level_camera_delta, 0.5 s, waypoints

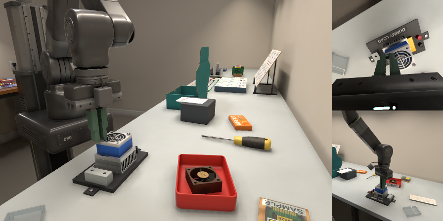R -155 194 453, 0 100 0, 66 0 75, 8. Camera 1089, 0 29 96, 100 1 0

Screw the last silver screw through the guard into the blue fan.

R499499499501637500492
